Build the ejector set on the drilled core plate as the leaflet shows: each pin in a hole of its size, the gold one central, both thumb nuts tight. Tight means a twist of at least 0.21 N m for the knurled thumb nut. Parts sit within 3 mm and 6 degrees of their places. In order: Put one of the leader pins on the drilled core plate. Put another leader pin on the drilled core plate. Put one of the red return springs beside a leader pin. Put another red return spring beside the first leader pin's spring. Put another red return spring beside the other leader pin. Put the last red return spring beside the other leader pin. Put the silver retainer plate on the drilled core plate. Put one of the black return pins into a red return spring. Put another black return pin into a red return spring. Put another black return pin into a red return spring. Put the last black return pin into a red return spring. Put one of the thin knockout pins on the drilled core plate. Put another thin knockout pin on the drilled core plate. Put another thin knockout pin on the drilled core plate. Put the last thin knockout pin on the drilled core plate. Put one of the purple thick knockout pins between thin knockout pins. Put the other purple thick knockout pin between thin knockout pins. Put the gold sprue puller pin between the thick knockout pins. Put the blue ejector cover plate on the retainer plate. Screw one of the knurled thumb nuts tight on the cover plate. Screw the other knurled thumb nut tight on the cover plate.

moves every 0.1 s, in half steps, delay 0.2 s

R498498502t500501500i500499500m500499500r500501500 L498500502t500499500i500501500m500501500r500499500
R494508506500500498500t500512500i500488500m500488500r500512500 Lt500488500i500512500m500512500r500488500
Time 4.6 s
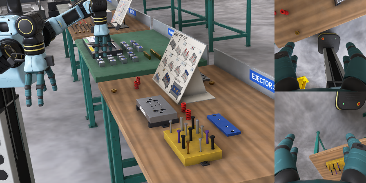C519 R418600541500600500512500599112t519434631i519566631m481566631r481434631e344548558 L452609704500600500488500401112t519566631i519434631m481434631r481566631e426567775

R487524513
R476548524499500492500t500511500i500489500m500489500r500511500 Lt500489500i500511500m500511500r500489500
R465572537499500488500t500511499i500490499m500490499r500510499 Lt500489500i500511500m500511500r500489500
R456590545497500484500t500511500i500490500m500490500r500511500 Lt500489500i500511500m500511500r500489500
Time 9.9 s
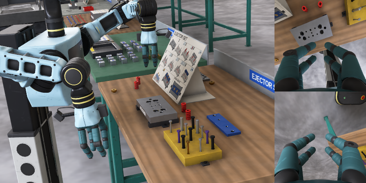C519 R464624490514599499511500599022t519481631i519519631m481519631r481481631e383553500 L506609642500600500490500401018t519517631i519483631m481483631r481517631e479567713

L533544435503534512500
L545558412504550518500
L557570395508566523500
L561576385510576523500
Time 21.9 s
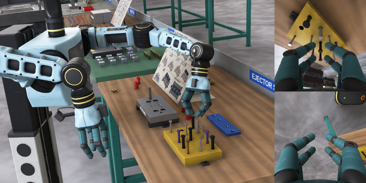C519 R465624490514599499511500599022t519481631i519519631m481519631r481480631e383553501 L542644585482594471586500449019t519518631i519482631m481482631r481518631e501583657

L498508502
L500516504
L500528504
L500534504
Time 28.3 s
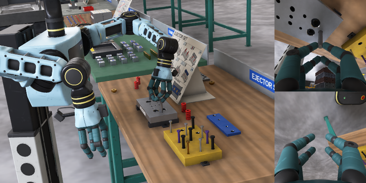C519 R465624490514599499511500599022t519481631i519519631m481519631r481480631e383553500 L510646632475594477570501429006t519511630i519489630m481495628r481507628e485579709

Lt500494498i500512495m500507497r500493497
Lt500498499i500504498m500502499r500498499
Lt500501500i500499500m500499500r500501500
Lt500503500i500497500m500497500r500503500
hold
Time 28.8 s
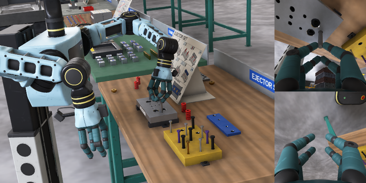C519 R465624490514599499511500599022t519481631i519519631m481519631r481480631e383553500 L510646632475594477570501429009t519513631i519487630m481494629r481508629e485579709

hold
Lm500495501r500503501
Lt500501500i500499500m500494501r500504501
L498496502t500506501i500493501m500489502r500510502
L498480504500498500500t500508501i500491501m500488502r500512502
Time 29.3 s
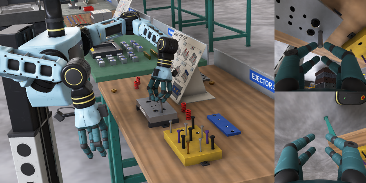C519 R465624490514599499511500599022t519481631i519519631m481519631r481480631e383553500 L510646632475594477570501429013t519515631i519486630m481489629r481511629e485579709

L497464514500494500500t500507500
L492456543500482500500
L484460581500468500500m500497500
L478474620500454500500
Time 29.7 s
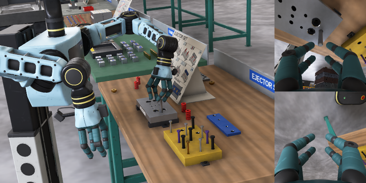C519 R465624489514599499510500599022t519481631i519519631m481519631r481480631e383553500 L510641634476594476573501431029t519523631i519478631m481478631r481522631e483578712

L474486646500442500500
L472498660500432502500
L472504664500424502500
L474508664500418502500
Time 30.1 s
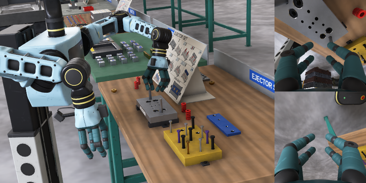C519 R464624490514599499510500599022t519481631i519519631m481519631r481480631e383553500 L507638651484594470587500451030t519523631i519477631m481477631r481523631e463581727

L474510666502414502500e328552531
L473512668502410502500e338552512
L473512668502408502500e354552496
L473512670502406502500
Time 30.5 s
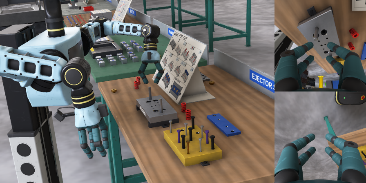C519 R464624490514599499510500599022t519481631i519519631m481519631r481480631e383553500 L504639682500594465600500502030t519523631i519477631m481477631r481523631e435589734

L473512672502406500500
L473512674502406500500e404522475
L473510674502408500500e424520474
L473510676502410502500e444516478
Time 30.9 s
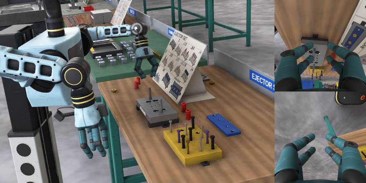C519 R464624490514599499511500599022t519481631i519519631m481519631r481480631e383554500 L501641706516594468589501546030t519523631i519477631m481477631r481523631e414595731

L473512676504412502500e461508484
L471516676504416502500e475504490
L471522674504422500500e488504495
L470534666504430500500e496504498
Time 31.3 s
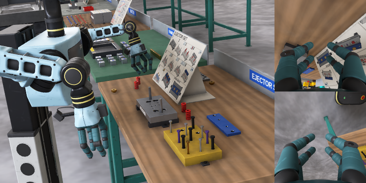C519 R464624490514599499511500599022t519481631i519519631m481519631r481480631e383553500 L496643738529594481551501586030t519523631i519477631m481477631r481523631e407597728

L473548650504438500500e508502503
L479560612504452500500e510504503
L485560571504466500500e510506503
L493544535
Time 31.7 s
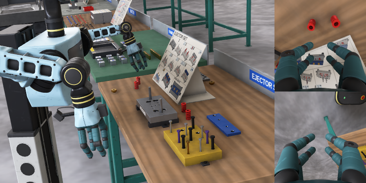C519 R464624490514599499510500599022t519481631i519519631m481519631r481480631e383554500 L492650763534594493518501598030t519523631i519477631m481477631r481523631e407598729

L497524514502490500500
hold
hold
hold
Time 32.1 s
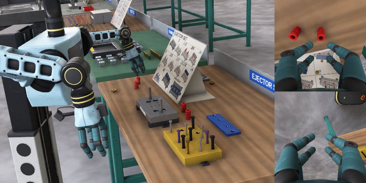C519 R464624490514599499511500599022t519481631i519519631m481519631r481480631e383553500 L491655767534594496510501599030t519523631i519477631m481477631r481523631e408599729

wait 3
L500498498
hold
hold
L500508500
L500516502
L500528502
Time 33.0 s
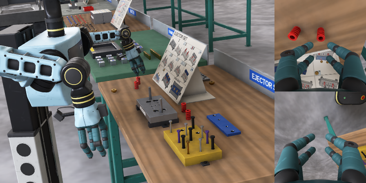C519 R464624490514599499511500599022t519481631i519519631m481519631r481480631e383553500 L491655767534594497509500600030t519523631i519477631m481477631r481523631e408599729

L500534502
L500534500
L500528500
hold
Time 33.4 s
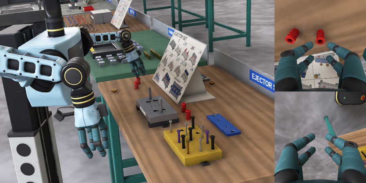C519 R464624490514599499511500599022t519481631i519519631m481519631r481480631e383553500 L491660767534594496509501600030t519523631i519477631m481477631r481523631e409599729

L498508498
hold
Lt500496500i500505500m500505500r500495500
hold
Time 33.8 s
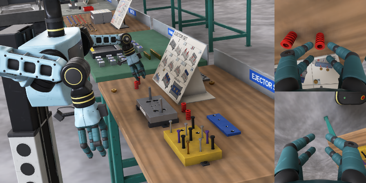C519 R464624490514599499511500599022t519481631i519519631m481519631r481480631e383553500 L492663767534594496509500600030t519523631i519477631m481477631r481523631e409599729

Lt500496500i500505500m500505500
Lt500500501i500501500m500501500r500499500
Lt500497499i500506498m500506498r500494498
Lt500497500i500502500m500502500r500498500
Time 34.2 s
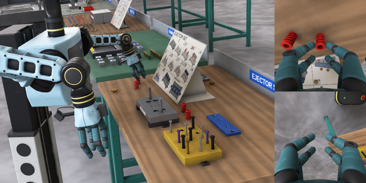C519 R464624490514599499511500599022t519481631i519519631m481519631r481480631e383553500 L491663767534594496509500600021t519519631i519481631m481481631r481519631e409599729

Lt500496499i500506499m500505499r500495499
Lt500494498i500510496m500508497r500492497
Lt500492497i500515494m500512495r500488495
hold
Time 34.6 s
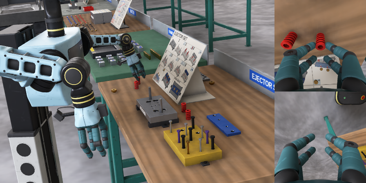C519 R464624490514599499511500599022t519481631i519519631m481519631r481480631e383553500 L491663767534594496509500600017t519517631i519484631m481485630r481515630e409599729

Lt500491497i500514495m500507498r500493498
hold
hold
hold
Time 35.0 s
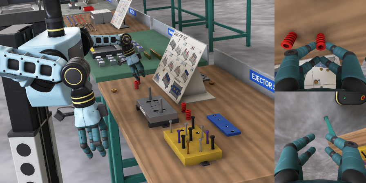C519 R464624490514599499511500599022t519481631i519519631m481519631r481480631e383553500 L491663767534594496509500600015t519517630i519485630m481493627r481506627e409599729

L500476498500502500500
L503452490500506500500e496496500
L507424467502514502500e488492497
L512408437502522502500e486490497
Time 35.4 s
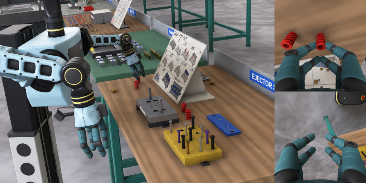C519 R464624490514599499511500599022t519481631i519519631m481519631r481480631e383553500 L492661767534594496510500600015t519517630i519485630m481493628r481506627e409599729

L520406403502530504500e492488499
L524412376499536506500e498486502
L528426356499542506500e508490505
L529438346499546506500e515490508
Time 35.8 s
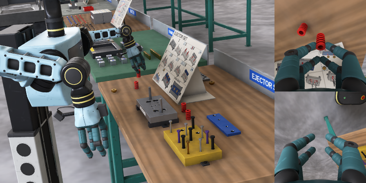C519 R464624490514599499511500599022t519481631i519519631m481519631r481480631e383553500 L494647757532594494522499598015t519517630i519485630m481494628r481506628e407597728

L530448342501548506500e525492510
L530452340501550506500e539488516
L528454338501552506500e554484519
L528454338501552506500e566478523
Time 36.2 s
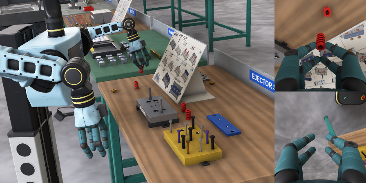C519 R464624490514599499511500599022t519481631i519519631m481519631r481480631e383553500 L499636729526596487548499588015t519517630i519485630m481494628r481506628e410595730

L528454338501552506500e584474522
L528454338501552506500e601472520
L526458338501552506500
L526464338504552504500
